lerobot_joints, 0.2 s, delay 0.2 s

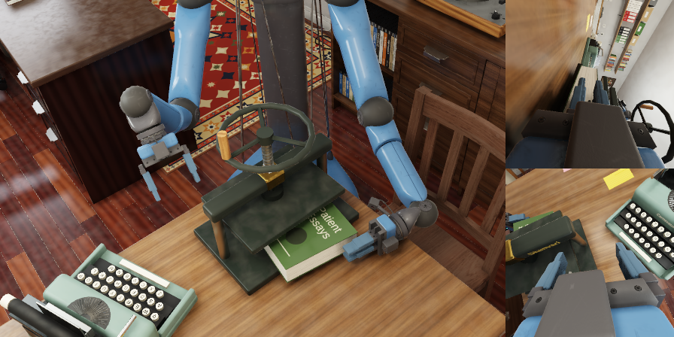R joints 4 44 99 28 -109 -19, 692 -159 249, 50 40 -76, 56 -83 -7, 94. L joints 24 39 41 89 -78 -9, 723 259 61, 58 -82 -5, 3 -4 100, 18. Torso joints 519. Camera 1570 265 1247, -68 -18 -71, -14 98 -11
{"right_j1.pos": 3.8, "right_j2.pos": 44.2, "right_j3.pos": 98.7, "right_j4.pos": 27.5, "right_j5.pos": -108.8, "right_j6.pos": -19.3, "right_grip.pos": 100, "left_j1.pos": 23.6, "left_j2.pos": 38.7, "left_j3.pos": 41.3, "left_j4.pos": 89.3, "left_j5.pos": -78.2, "left_j6.pos": -9.5, "left_grip.pos": 19, "t1.pos": 519.1}

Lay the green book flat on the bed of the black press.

{"right_j1.pos": 3.8, "right_j2.pos": 44.2, "right_j3.pos": 98.6, "right_j4.pos": 27.5, "right_j5.pos": -108.8, "right_j6.pos": -19.4, "right_grip.pos": 100, "left_j1.pos": 23.0, "left_j2.pos": 39.4, "left_j3.pos": 40.0, "left_j4.pos": 89.6, "left_j5.pos": -77.6, "left_j6.pos": -10.1, "left_grip.pos": 17, "t1.pos": 519.1}
